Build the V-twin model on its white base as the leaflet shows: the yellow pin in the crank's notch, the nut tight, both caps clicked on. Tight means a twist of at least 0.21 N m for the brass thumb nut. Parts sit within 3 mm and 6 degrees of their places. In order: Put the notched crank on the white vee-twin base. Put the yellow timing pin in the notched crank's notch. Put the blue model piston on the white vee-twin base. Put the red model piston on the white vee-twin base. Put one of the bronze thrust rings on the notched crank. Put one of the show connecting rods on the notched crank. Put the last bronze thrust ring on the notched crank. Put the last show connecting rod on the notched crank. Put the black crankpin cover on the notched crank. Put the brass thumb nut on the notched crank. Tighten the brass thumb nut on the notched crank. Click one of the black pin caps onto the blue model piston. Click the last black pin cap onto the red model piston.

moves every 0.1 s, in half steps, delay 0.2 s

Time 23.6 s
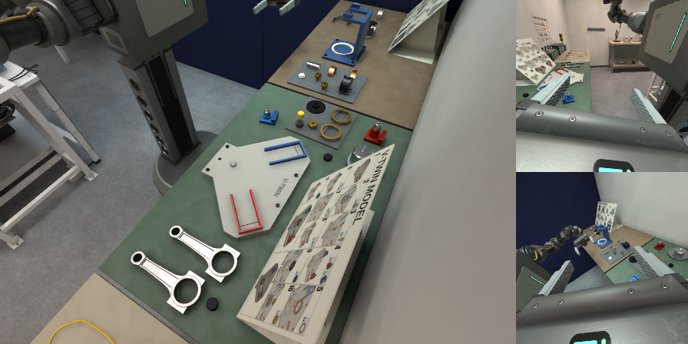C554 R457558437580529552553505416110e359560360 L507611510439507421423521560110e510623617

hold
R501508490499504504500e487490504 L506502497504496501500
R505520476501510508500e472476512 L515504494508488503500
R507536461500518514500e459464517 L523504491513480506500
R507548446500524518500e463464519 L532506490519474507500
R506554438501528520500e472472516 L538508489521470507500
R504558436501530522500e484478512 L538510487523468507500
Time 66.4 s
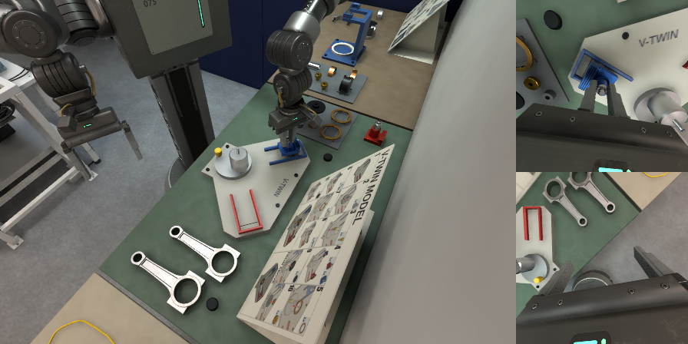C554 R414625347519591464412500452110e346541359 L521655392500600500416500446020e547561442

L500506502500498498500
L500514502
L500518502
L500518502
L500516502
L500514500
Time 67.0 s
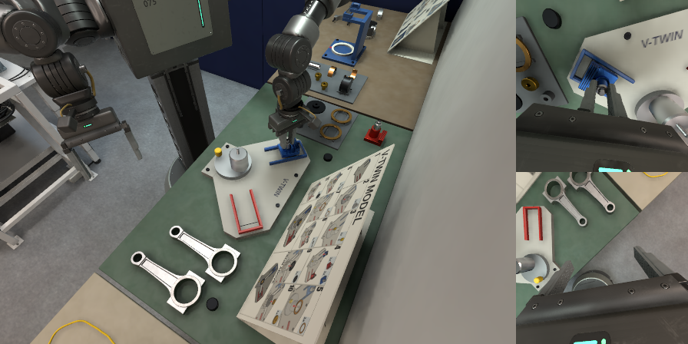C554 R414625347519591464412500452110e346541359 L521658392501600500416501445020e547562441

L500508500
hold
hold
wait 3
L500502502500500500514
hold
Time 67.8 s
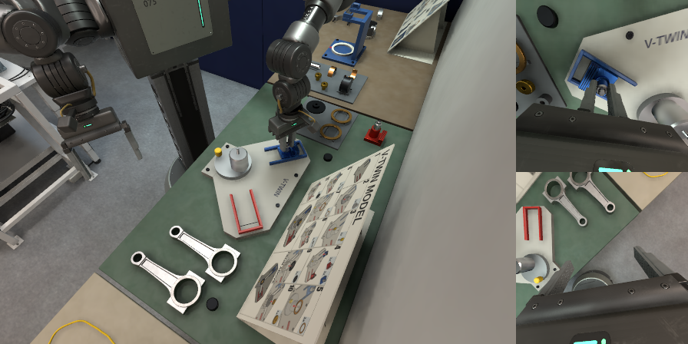C554 R414625347519591464412500452110e346541359 L521660392501600500416500445020e547564441

hold
hold
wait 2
L500476500
L504454501500498500520
L526444505496496497500
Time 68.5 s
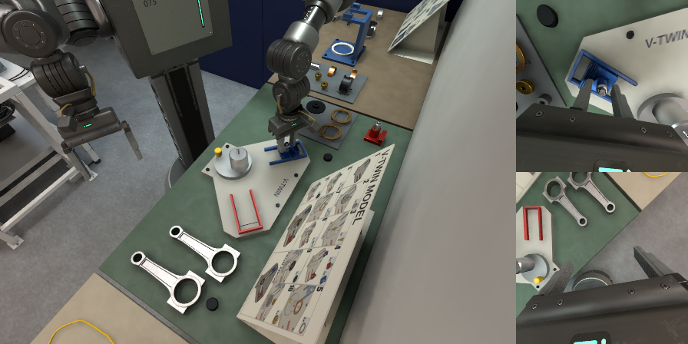C554 R414625347519591464412500452110e346541359 L521660393501600500416500445034e548564441

L551448513495496495500
L578464518493492493500e538470549
L594484523491490493500e545482556
L602494526489490492500e548492561
L604494526489490490500
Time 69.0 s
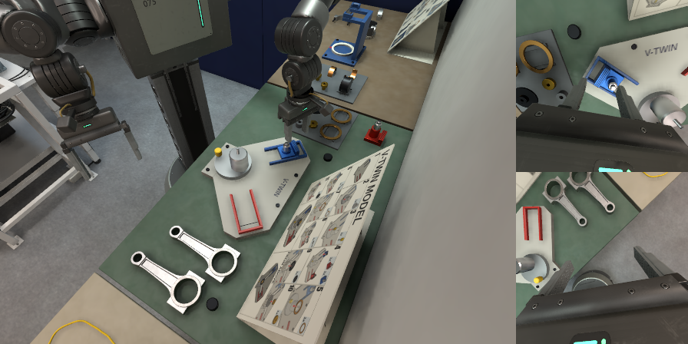C554 R414625347520591464412500452110e346541359 L530649395504600496419501442054e552556448

L602492524489490489500
L600492523489490489500
L600492523487490490500
L602494526487490490500
L604494526489490490500e529502558
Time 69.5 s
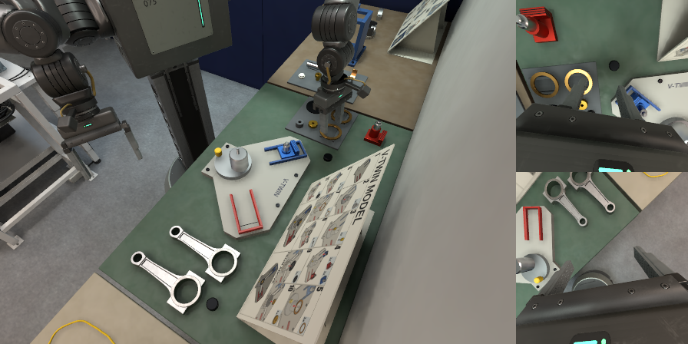C554 R414625347520591464412500452110e346541359 L557647401513598487424502435054e564556464

L604492526489490490500e523500554
L600492523489490490500e523510552
L596492523489490490500e525524552
L576494520491492493500e521526541
L556496516495494493500
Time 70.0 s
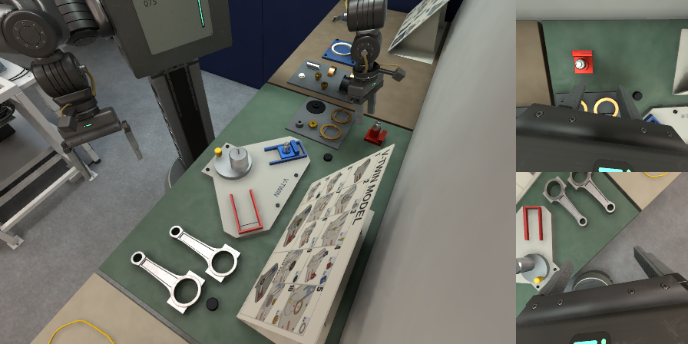C554 R414625347519591464412500452110e346541359 L584645408523595479431501428054e571557480

L529498506497496496500
L508498501
hold
hold
hold
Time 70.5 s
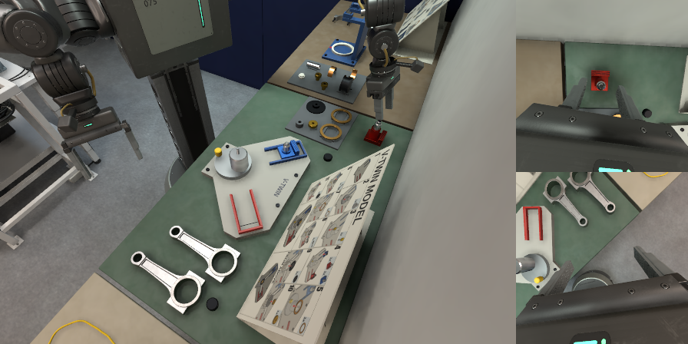C554 R414625347519591464412500452110e346541359 L597644412528593476434500425054e574561486

hold
hold
hold
L500524498
L500550498
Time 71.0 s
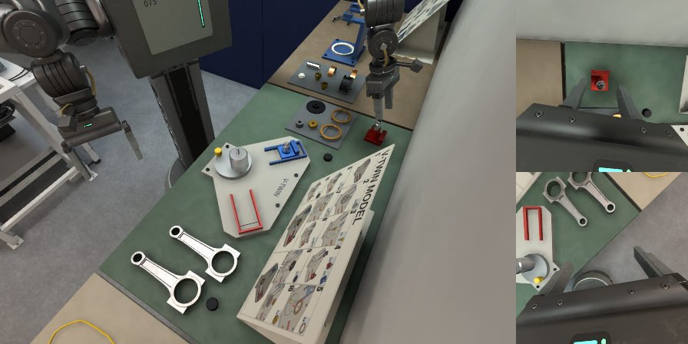C554 R414625347519591464412500452110e346541359 L597644412528593476434500425054e574561486

L502570498500502500500
L502572498
L500562498
L498544500
L498522500
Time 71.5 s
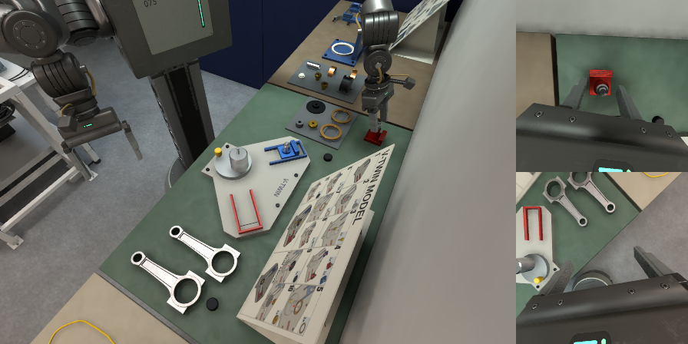C554 R414625347519591464412500452110e346541359 L597659411528593476434500425054e575568484

L500506500
hold
L500500502500500500460
L500500502500500500460
L500500500500500500460
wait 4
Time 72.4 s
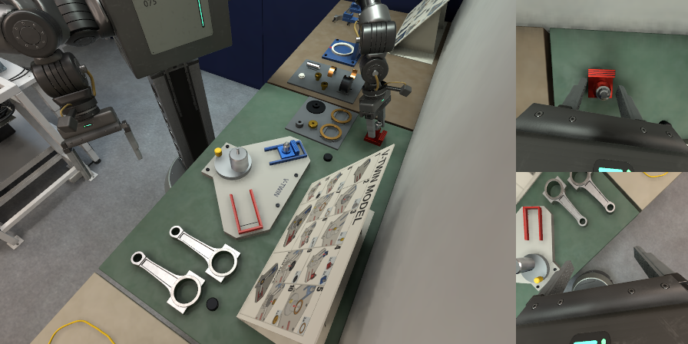C554 R414625347519591464412500452110e346541359 L597663411528593475434500425054e575572483

L500498502500500500460
hold
L500498500
hold
hold
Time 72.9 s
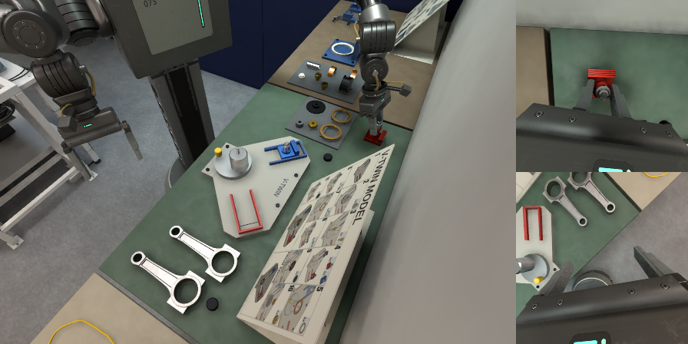C554 R414625347519591464412500452110e346541359 L597663411528593475434500425029e576572484

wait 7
L498470500
L492444499500502500500e496460503
L473424490500504500500e492450501
L452424484500508500500e490454497
L425442470500512500500e486464480
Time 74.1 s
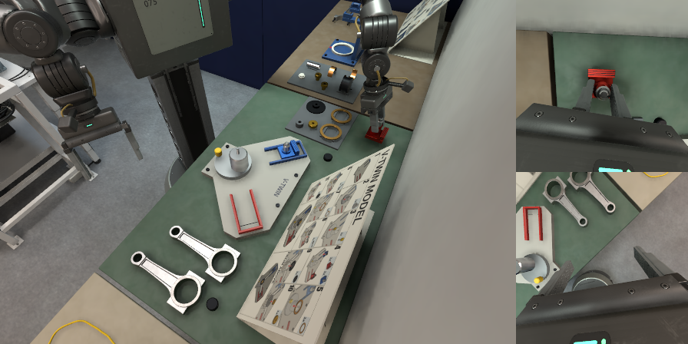C554 R414625347519591464412500452110e346541359 L596656411527593475433500426029e575566484

L406466461500514500500e481474461
L397488458500516500500e478486451
L393496458500518500500e475488446
L391502457500518500500e472494440
L391502457500518500500e468494437
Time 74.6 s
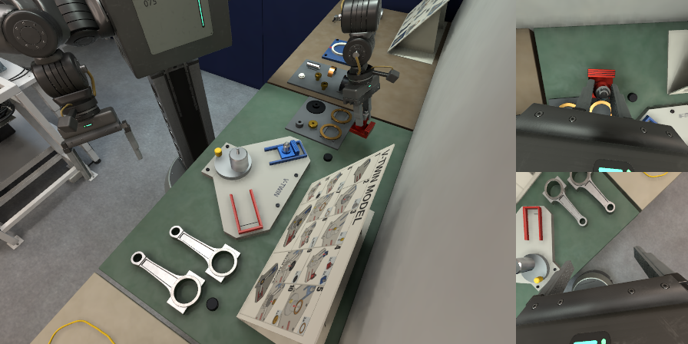C554 R414625347519591464412500452110e346541359 L577646403525593472426500433029e571560478

L391502453500518502500e461492432
L395502452500518502500
L394502448500518500500
L398500446500518500500
L401500440500520500500
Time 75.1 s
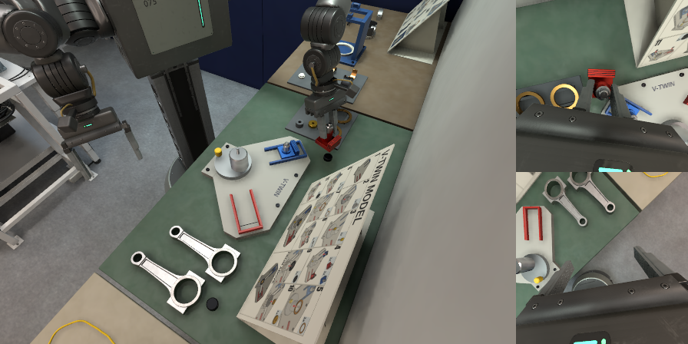C554 R414625347519591464412500452110e346541359 L546647389519593469415500447029e560558457

L403502437500520500500
L406502431498520500500e432504433
L411502428498520500500e429504438
L413500422500522500500e425510440
L418500419500522500500e423514443
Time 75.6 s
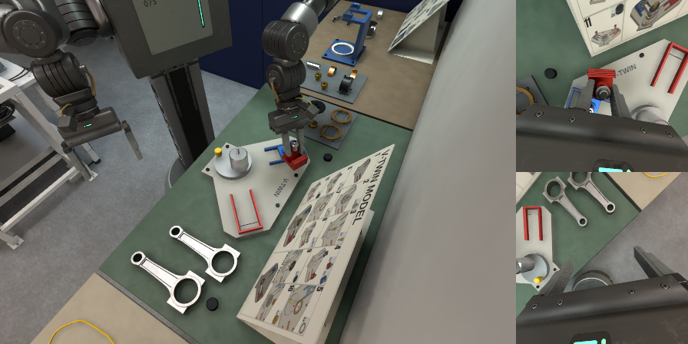C554 R414625347519591464412500452110e346541359 L523648374514593466408500462029e547559442

L422500415498520500500e418514447
L423502413498520500500e412518450
L425502413498522500500e405520453
L428506418498520500500
L449520443498514500500
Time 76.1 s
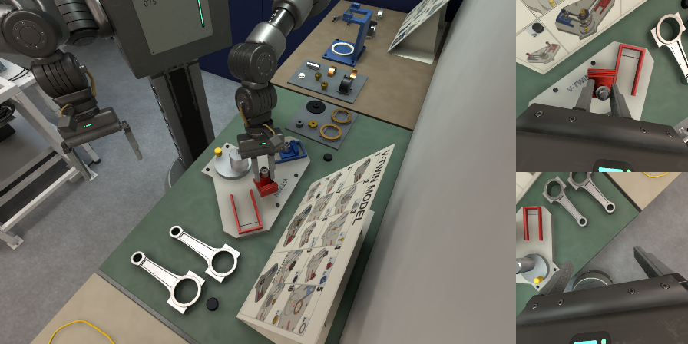C554 R414625347519591464412500452110e346541359 L499648349507593464402500482029e520564424

L472532468498508500500
L494524487498504500500
L500508498
hold
hold
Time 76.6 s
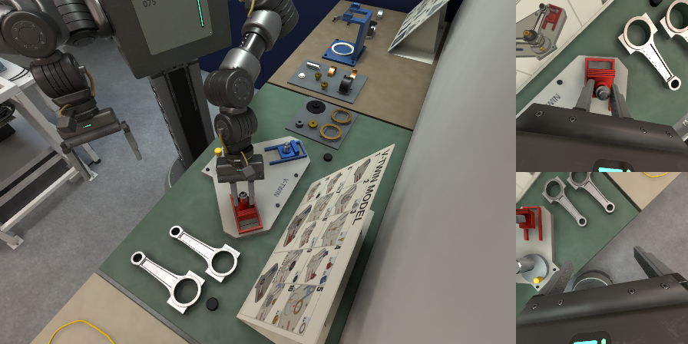C554 R414625347519591464412500452110e346541359 L490654338503593463400500492029e509570419

hold
hold
hold
hold
hold
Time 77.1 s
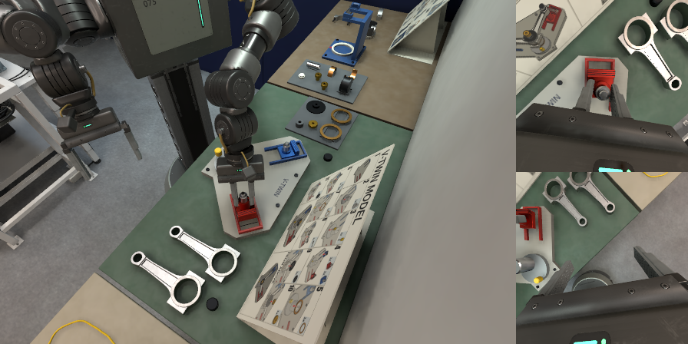C554 R414625347519591464412500452110e346541359 L490654338503593463400500492029e509570419

hold
L502506500
L502516498500500502500
L502518500
L500516500
L500514500
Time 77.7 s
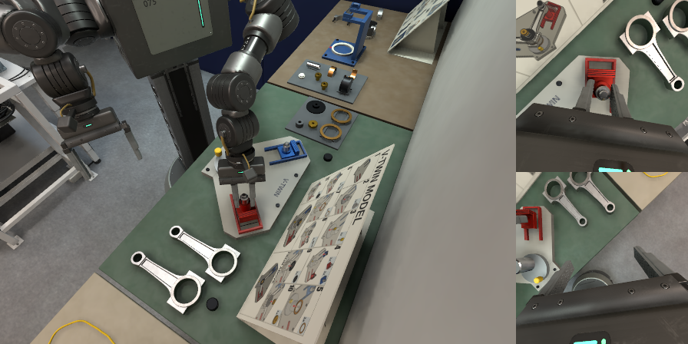C554 R414625347519591464412500452110e346541359 L490656338503593463400500492029e509572419

L500514502
L500508502
hold
hold
hold
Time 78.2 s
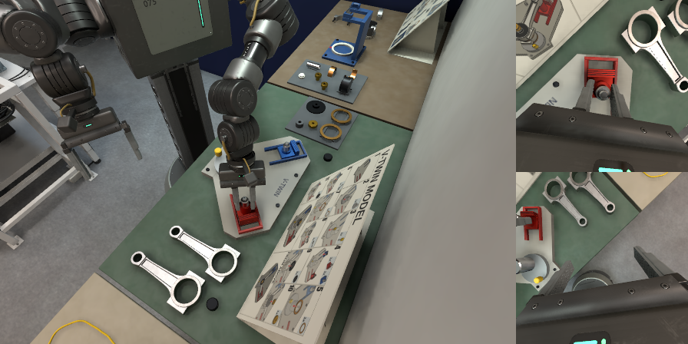C554 R414625347519591464412500452110e346541359 L490659338503593463400500492029e509574418

hold
hold
L500502500500500500514
hold
hold
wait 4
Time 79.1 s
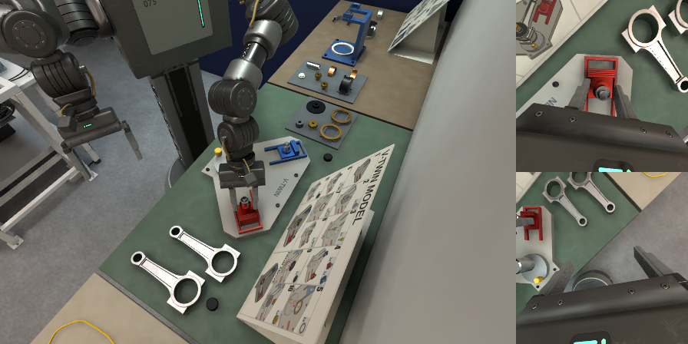C554 R414625347519591464412500452110e346541359 L490660338503593463400500492043e509575418

hold
L500474500
L502448500
L504428503
L509424507502500500540
L537444523502500500540
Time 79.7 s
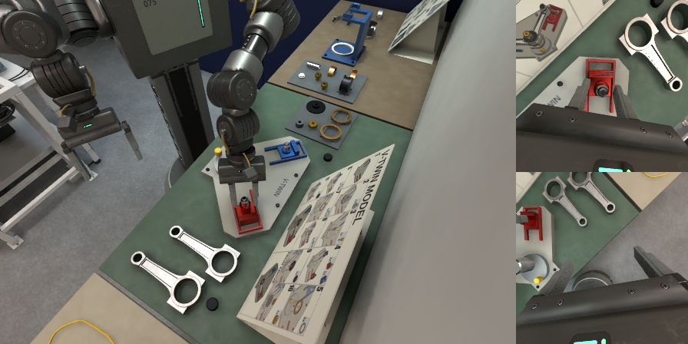C554 R414625347519591464412500452110e346541359 L491650338503593463400500492043e510568419

L567478541502502500540
L586502554500504500540
L593512557500504500527
L591516558502502500500e588494548
L587518558502502500500e582494551
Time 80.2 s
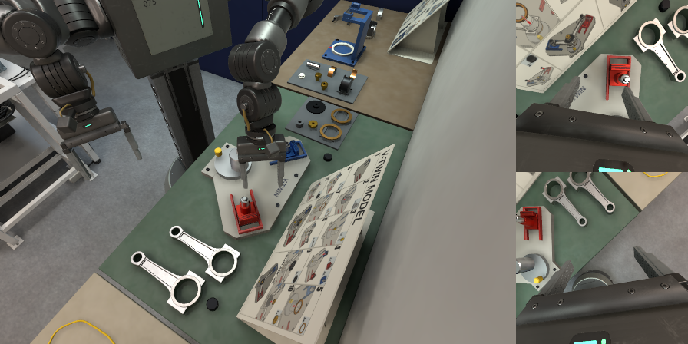C554 R414625347520591464412500452110e345541359 L505644347502593463400500493084e523562426

L583518561502504500500
L584518566
L581518571502502500500
L577518575502504500500
L570518578502504500500
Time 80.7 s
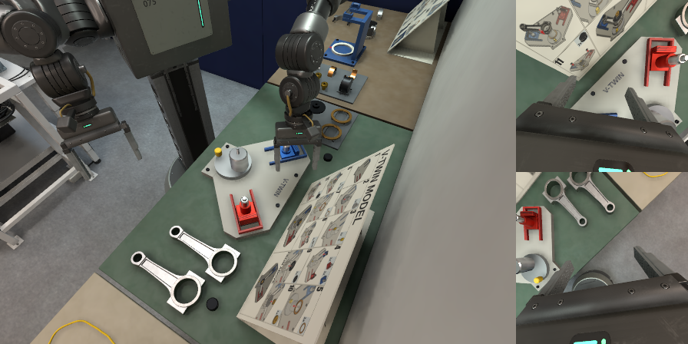C554 R414625347520591464412500452110e345541359 L527649364502593464400500496090e546561440

L566518581
L561518585502502500500e557502576
L559518587502504500500e552502580
L557518590502504500500e548506581
L554520592502504500500e545508587
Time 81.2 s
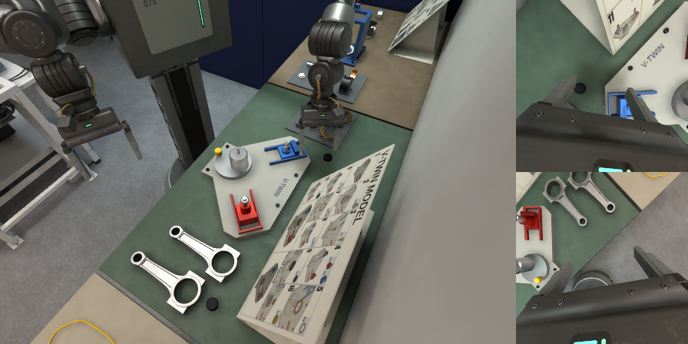C554 R414625347520591464412500452110e345541359 L545654386501594465400500498090e563562460

L550520593e541508590
L545518589502502500500e535512587
L535514573502502500500e528520576
L525510554502502500500e520524559
L513506526e510518530
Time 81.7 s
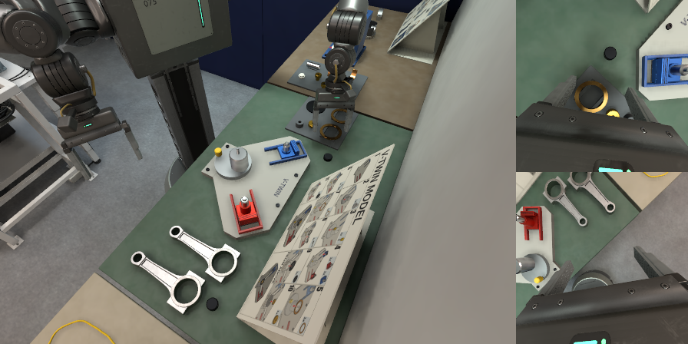C554 R414625347520591464412500452110e345541359 L559659411499594466400500502090e576566487

L505502509
hold
hold
hold
hold
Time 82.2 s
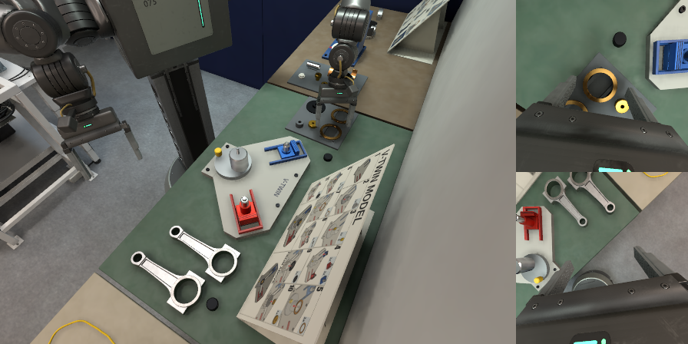C554 R414625347519591464412500452110e346541359 L560659415499594467400500502090e577568491

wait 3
L500500500
hold
L502502500
hold
hold
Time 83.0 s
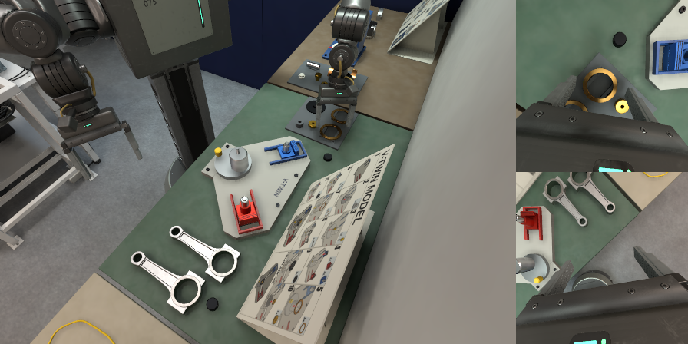C554 R414625347519591464412500452110e346541359 L560660415499594467400500502090e577568491

hold
L498518500
L498536500
L500542500
L502532500
L500518500
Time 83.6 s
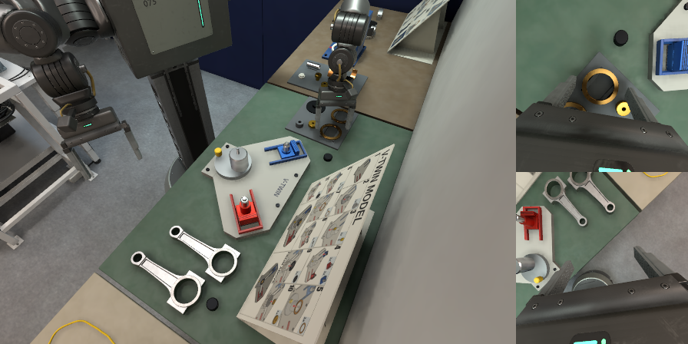C554 R414625347519591464412500452110e346541359 L560663414499594467400500502090e577570490

hold
L500500502
L500500502500500498460
L500500500500500500460
L500500500500500500460
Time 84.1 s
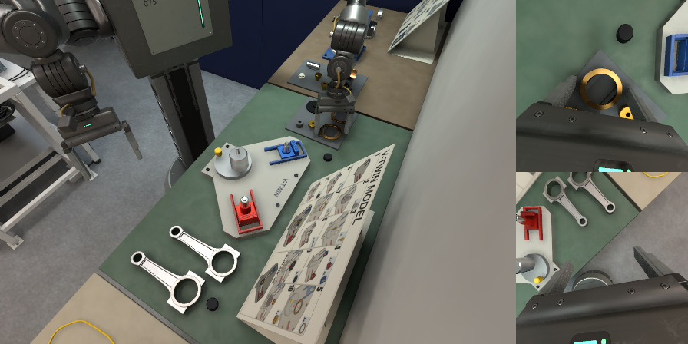C554 R414625347519591464412500452110e346541359 L560668414499594467400500502090e577573490

L500500500500500500460
L500500502500500500460
L500500500500500500490
L500500500500500500490
L500500500500500500490
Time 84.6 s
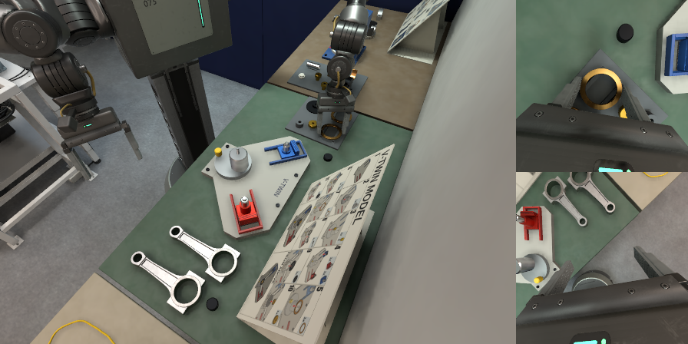C554 R414625347519591464412500452110e346541359 L560668414499594467400500502072e577573490

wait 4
L496474499
L486448498
L459434493
L429442489e484454468
L403458483
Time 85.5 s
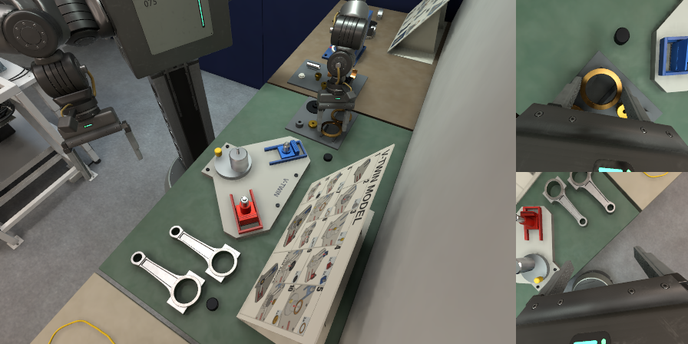C554 R414625347519591464412500452110e346541359 L559663414499594467400500502072e577570490

L392474480
L388482479
L388484477
L391484471e444472406
L392482463e434470403
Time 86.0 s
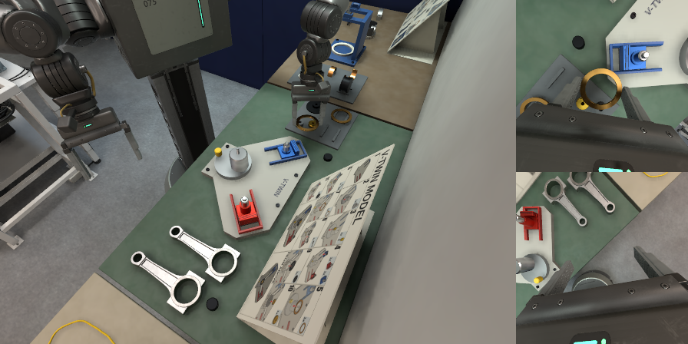C554 R414625347519591464412500452110e346541359 L535653410500594467400500502072e571562476

L395480454e426472405
L400478446
L405478439
L410476434500498500500
L417478428
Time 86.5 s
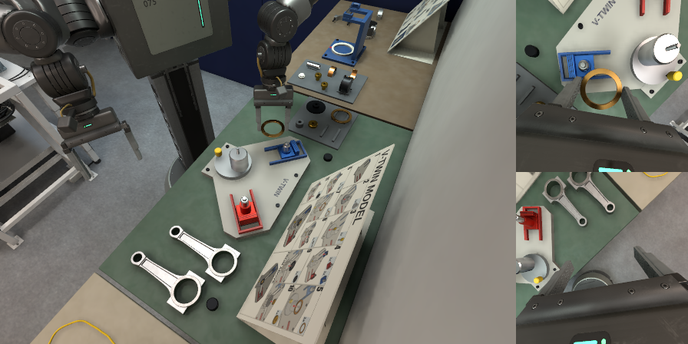C554 R414625347519591464412500452110e346541359 L507648399500594467400500502072e554555451

L423478427
L440482438e435490459
L456486454498500502500e449488473
L477492475e474496486
L495496493
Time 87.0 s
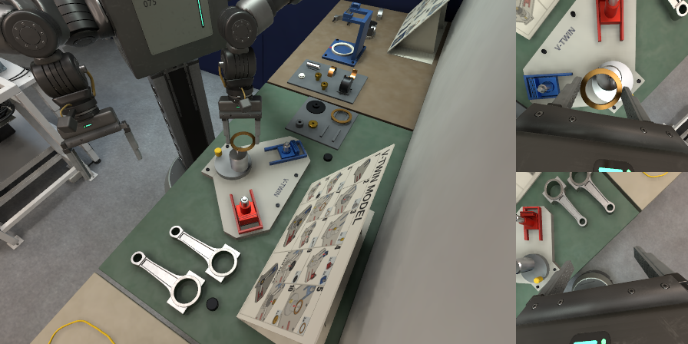C554 R414625347519591464412500452110e346541359 L487643380500595468400500501072e533552434

L502498500
hold
hold
hold
hold
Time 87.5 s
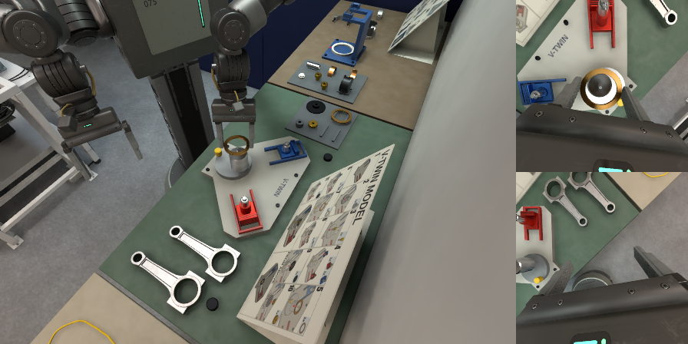C554 R414625347519591464412500452110e346541359 L484642377499594467400500501072e530551432

hold
L502512500
L502526498500500498500
L500534498
L500536500
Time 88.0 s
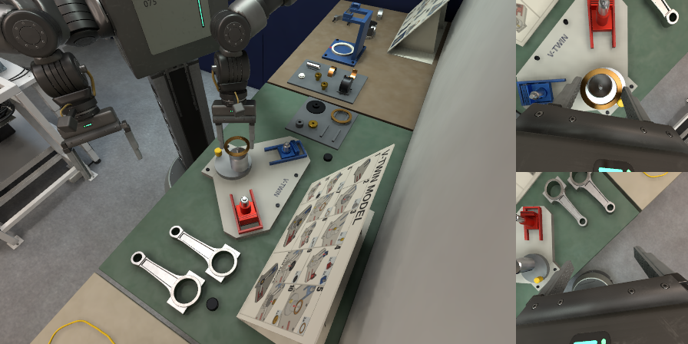C554 R414625347519591464412500452110e345541359 L484643377500594467400500501072e530552432

L500532500
L500528502
L500530502
L500540502
L500546500
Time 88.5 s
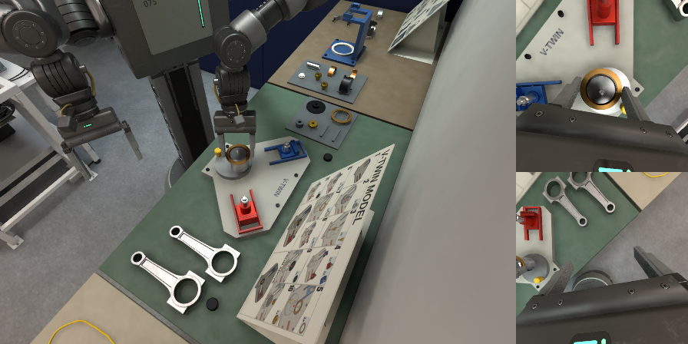C554 R414625347519591464412500452110e346541359 L484653377500594467400501501072e530560429

L502546500
L502536500
L500524500
L500510500
hold
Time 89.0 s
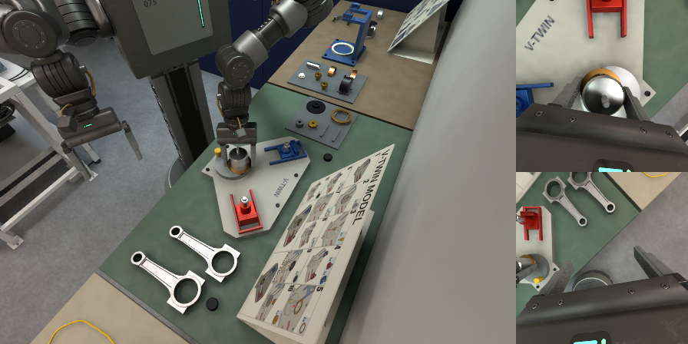C554 R414625347519591464412500452110e346541359 L484663377500594467400501501072e530567428

hold
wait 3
L500504500500500500515
L500502500
hold
hold
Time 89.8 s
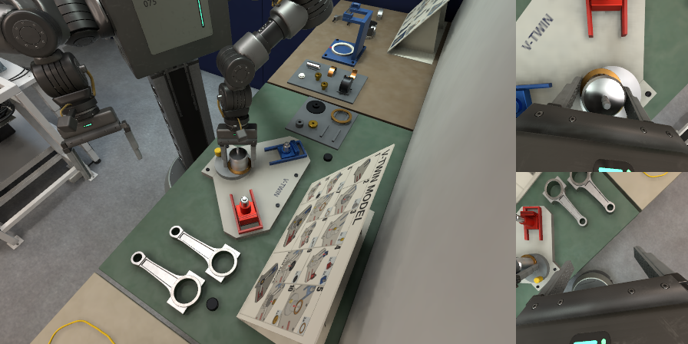C554 R414625347519591464412500452110e346541359 L484663377499594467400500501080e530568428

hold
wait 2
R518512486504494503460 L500476500
R538526473507488507460 L500448500
R558542459511484510460 L500424498e492436511
R571550451513480512460 L502414500e498430518
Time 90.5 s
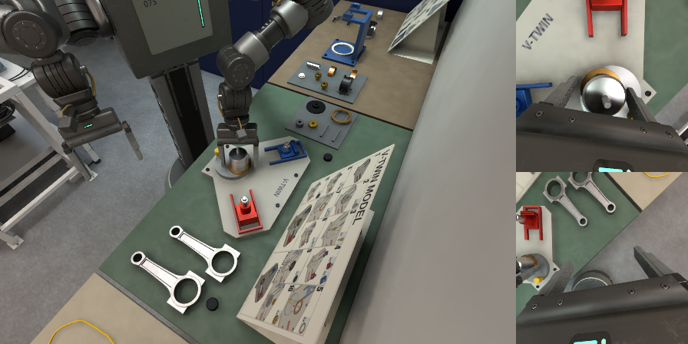C554 R416627345519592467414500450102e349543356 L484660377500594466400500501087e531564429

R578552446513478512500 L509408509500496500500
R580552446513476512500 L523418521500492500500
R580552444513476512500e602528479 L549442543498486498500
R578552444513476512500e605528486 L572468562498482498500
R580552444513476512500e616540489 L587480574498478500500
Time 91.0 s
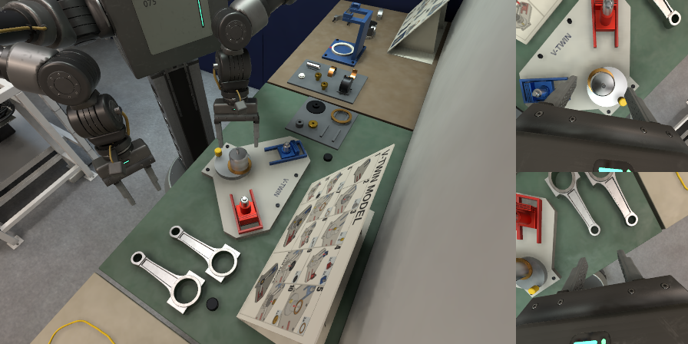C554 R433639333514597479423497436055e368549350 L486640379501594466400500498087e532550434

R580552446513478512500e618556493 L589484576498476500500
R576554445513478512500e628562505 L589486576498476500500
R572552447513478512500e641564521 L587486576498476500500
R560542456509482509500e629564529 L587486576498476500500
R547528468505486507500e605564532 L587486576498476498500
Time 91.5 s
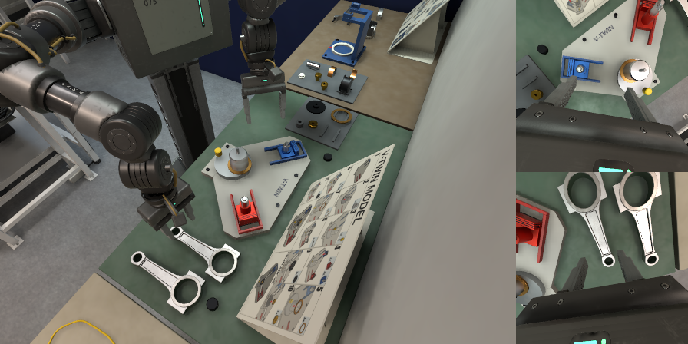C554 R454653319505600494439499421055e399560349 L507634397508593465402501479087e548544451

R524514483e560542522 L587486578498474498500
R507504495500498500500e523516511 L587484578498474498500
R498498498500500500500e506500503 L585484578498476500500
L585484576498476500500
L587486576498476498500e530496611
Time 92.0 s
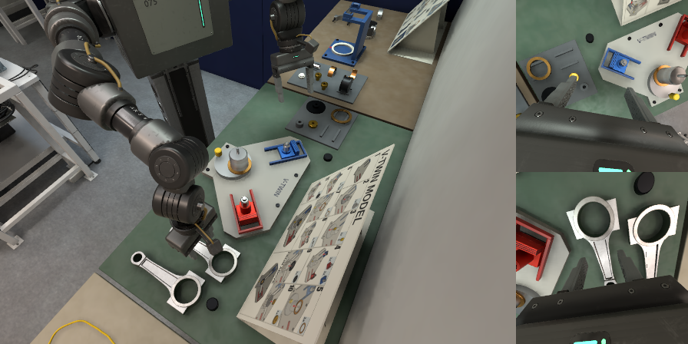C554 R464660312500600500448500415055e421573355 L530630418517592465410500457087e563541474

L583486574500478498500e518490607
L567486559500482500500e514498595
L547490544500486500500
L527496524500492498500
hold
